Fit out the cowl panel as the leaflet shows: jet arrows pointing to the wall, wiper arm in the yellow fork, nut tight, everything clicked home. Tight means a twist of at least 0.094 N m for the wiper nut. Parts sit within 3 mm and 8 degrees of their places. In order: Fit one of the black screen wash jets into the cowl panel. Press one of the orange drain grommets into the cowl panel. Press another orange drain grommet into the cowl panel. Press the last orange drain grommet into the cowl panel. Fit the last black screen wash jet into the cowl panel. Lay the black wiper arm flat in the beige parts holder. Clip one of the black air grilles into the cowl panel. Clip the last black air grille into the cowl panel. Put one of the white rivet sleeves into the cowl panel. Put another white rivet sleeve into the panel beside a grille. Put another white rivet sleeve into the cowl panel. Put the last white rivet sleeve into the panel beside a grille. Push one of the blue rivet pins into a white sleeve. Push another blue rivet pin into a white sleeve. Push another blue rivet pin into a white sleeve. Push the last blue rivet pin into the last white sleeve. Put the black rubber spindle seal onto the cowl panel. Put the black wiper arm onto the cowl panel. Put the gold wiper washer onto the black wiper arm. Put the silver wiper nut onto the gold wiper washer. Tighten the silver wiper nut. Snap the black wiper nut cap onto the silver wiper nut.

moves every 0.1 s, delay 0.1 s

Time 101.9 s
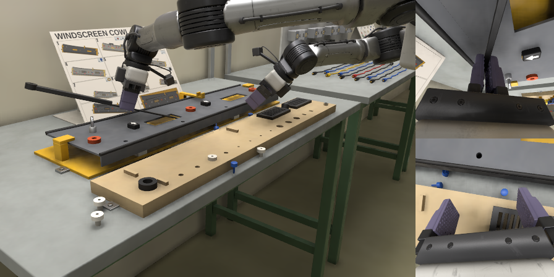C520 R536572532438575523535500594094e639533555 L446571503473595485531493405007e499510441

L504502497500497499500
L504501497500497499500
L504501497500498500500
L504501498500498500500
L503502499500498500500
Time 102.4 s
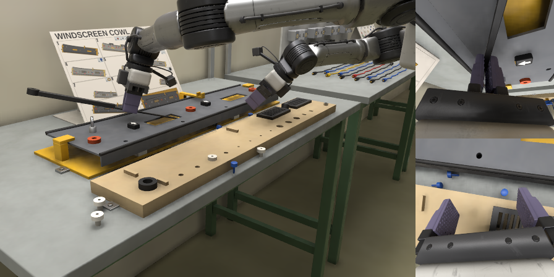C520 R536572532438575523535500594094e639533555 L448573501476596484536493407007e499509440

L503501499
L504501499500498500500
L504501499
L504501499500498500500
L503501499
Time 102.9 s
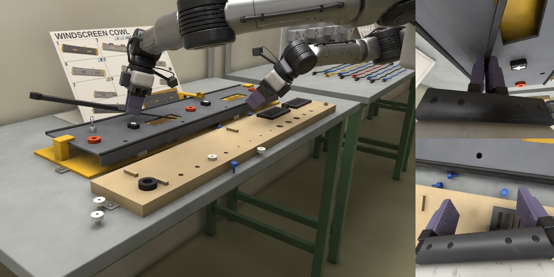C520 R536572532438575523535500594094e639533555 L450574501478596484539493408007e499509439

L503501499500499499500
L504501500500499499500
L504501500500498500500
L504501499
L504501499500499500500
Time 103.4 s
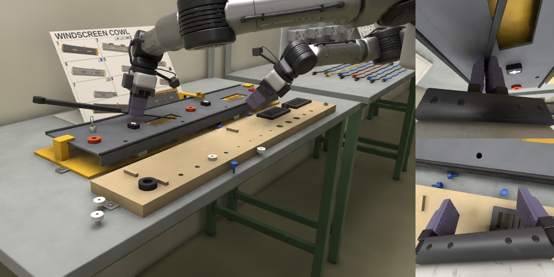C520 R536572532438575523535500594094e639533555 L452575501479596484542493409007e499509439

L504501500500499499500
L503500499500499499500
L498499497499498501500
L493497494
L490496493499498502500
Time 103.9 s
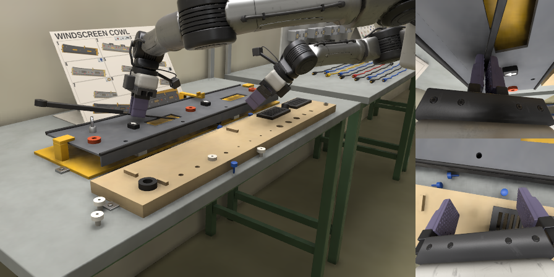C520 R536572532438575523535500594094e639533555 L453575500481597483545493411007e499509438

L489495493499498502500
L493496495
L497498498500499501500
hold
hold
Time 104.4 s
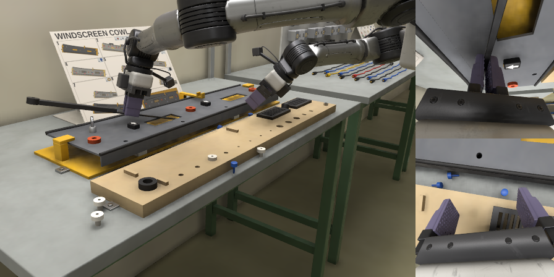C520 R536572532438575523535500594094e639533555 L450574497480596482547493412007e499509437

R503488499499502499500 L489493495498500503500
R508474499497505497500 L479487489497500506500
R516463501495508495500 L473483487496500507500
R524460504494509494500e506481515 L474483487496500508500
R536466510494510493500e515483521 L476480488496500508500
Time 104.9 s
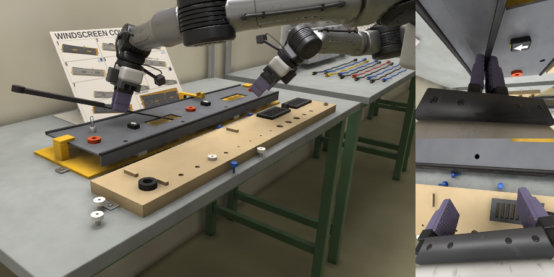C520 R540561532443579524542503590094e639529557 L441569493474594478547493412007e499508437

R544475516494510493500 L477477488496500509500
R549487520494509493500 L478475488495500509500
R551494522494509494500 L478476488496499509500
R551499523494509494500e539503523 L479482489498499505500
R551500523494508494500e541502522 L481486490499500501500
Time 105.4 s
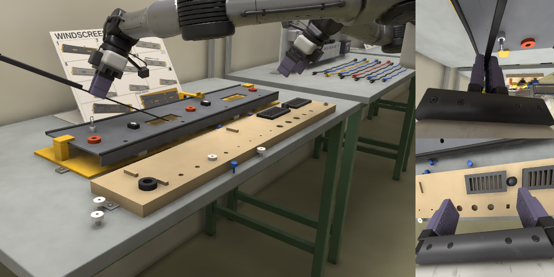C520 R564551541456587524557507582094e652526569 L429557487461588472549494413007e499505437

R551500524495508494500e542502520 L488479495
R552500524495508494500e543503517 L498471498500500500500
R552500523494508493500e544501515 L513479496502497499500
R552500523494508494500 L528494493504495497500
R552500523495509494500 L542505489506493495500
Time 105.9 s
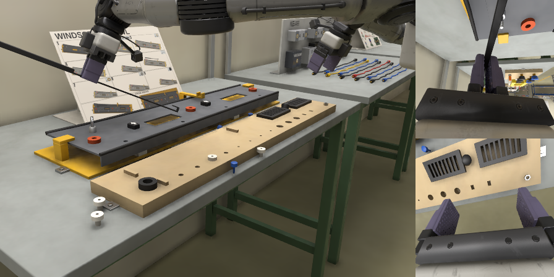C520 R591551553468593520569508572094e674527578 L429548484463589473551495414007e499503435

R553500523495509494500 L550510487507492494500
R552500523494508494500 L554512485507491493500
R551500523494508494500 L555514486507491492500
R551500523495508494500 L555517486508491492500
R552500522495508494500e551490500 L555519486508491493500
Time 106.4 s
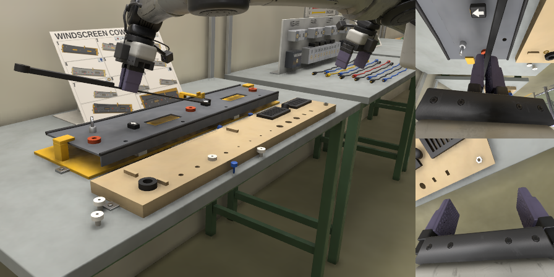C520 R620550566481597514580507559094e705526582 L458555477479596482564500423007e504491414

R552500522494508494500e550489497 L554520486507491493500e513484475
R551499523494508494500 L553522487507491493500e512487478
R551499523495508494500 L551524488507492493500
R551499522495508494500 L547523488506492494500
R549499521495508494500 L539520490505493495500
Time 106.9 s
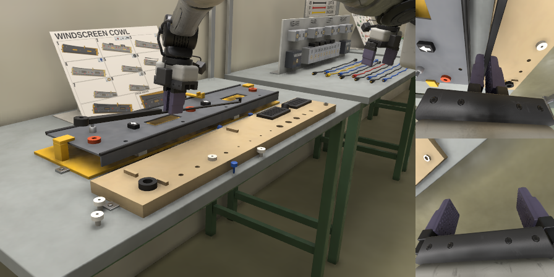C520 R645550576492599507588504548094e726522580 L482565470492599493574501433007e509485405

R546499520495508495500 L529517493504495496500
R537499516496506496500 L515518496
R527499512497504496500 L505522498
R514499507 L500524500
R505499503500501499500 L499523500
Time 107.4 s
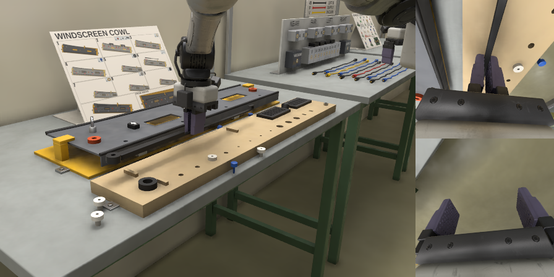C520 R665549584500600500593500538094e745517573 L493577468497600498578500438007e510484404

L499516500
L499508499
L500504499
L500504500
hold
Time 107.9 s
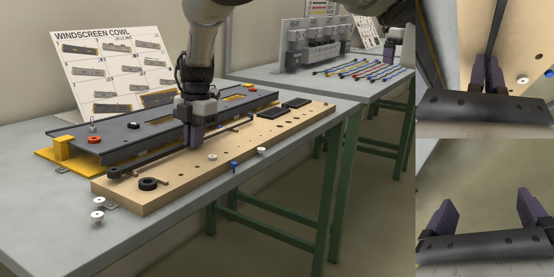C520 R665549584500600500593500538094e745517573 L493583468497600498578500438007e508486406

hold
L499501500500500500515
hold
hold
hold
hold
